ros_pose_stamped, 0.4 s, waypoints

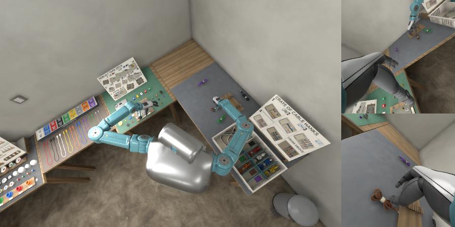R 601 -139 81, 0 0 -100, 83 56 0, 17, tips 15 24 124, 16 69 125, 6 43 74. L 348 346 308, 0 0 -100, -83 56 0, 96, tips 15 12 123, 21 -106 124, 4 -106 125. Base. Camera -54 -140 1450, 32 26 -91, 27 -95 -17
right_pose: {position: {x: 0.6013, y: -0.1389, z: 0.0805}, orientation: {x: -0.469, y: -0.883, z: -0.001, w: 0.000}}
right_gripper: {position: 0.0168}
right_thumb: {thumb_x: 0.0153, thumb_y: 0.0244, thumb_z: 0.1242}
right_index: {index_x: 0.0156, index_y: 0.0692, index_z: 0.1254}
right_middle: {middle_x: 0.0063, middle_y: 0.0432, middle_z: 0.0736}
left_pose: {position: {x: 0.3483, y: 0.3456, z: 0.3078}, orientation: {x: -0.469, y: 0.883, z: -0.001, w: 0.002}}
left_gripper: {position: 0.0960}
left_thumb: {thumb_x: 0.0152, thumb_y: 0.0120, thumb_z: 0.1231}
left_index: {index_x: 0.0212, index_y: -0.1057, index_z: 0.1242}
left_middle: {middle_x: 0.0041, middle_y: -0.1062, middle_z: 0.1253}
base: {forward: 0.0000, left: 0.0000, turn_left: 0.000}

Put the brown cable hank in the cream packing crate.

right_pose: {position: {x: 0.5906, y: -0.1454, z: 0.0169}, orientation: {x: -0.482, y: -0.876, z: -0.001, w: 0.001}}
right_gripper: {position: 0.0167}
right_thumb: {thumb_x: 0.0154, thumb_y: 0.0242, thumb_z: 0.1242}
right_index: {index_x: 0.0156, index_y: 0.0681, index_z: 0.1253}
right_middle: {middle_x: 0.0062, middle_y: 0.0432, middle_z: 0.0738}
left_pose: {position: {x: 0.3483, y: 0.3454, z: 0.3077}, orientation: {x: -0.469, y: 0.883, z: -0.001, w: 0.001}}
